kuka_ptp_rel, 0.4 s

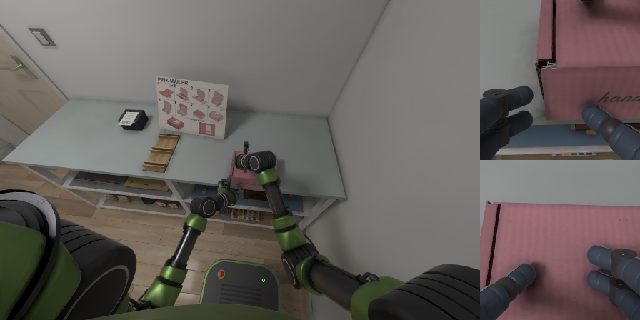R joints -26 11 103 22 -73 98, 595 34 886, 59 -4 -81, 8 -99 11, 43, tips 0 -29 146, 12 31 147, -12 30 147. L joints -13 -21 118 41 -52 63, 489 93 834, 80 -2 -60, -8 -99 -8, 40, tips 0 27 144, 12 -30 146, -12 -30 147. Torso joints 590. Base. Head 7 54. Camera 99 8 1586, 58 7 -81, 12 -99 0

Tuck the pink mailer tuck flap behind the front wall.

R: GRIP(57.1)
R: SET_thumb({thumb_x 0.0, thumb_y -1.5, thumb_z -0.5})
L: PTP_REL {A1 -0.15, A2 1.39, A3 -1.62, A4 -0.80, A5 0.52, A6 -1.33}
L: GRIP(46.6)
L: SET_thumb({thumb_x 0.0, thumb_y 3.5, thumb_z 1.0})
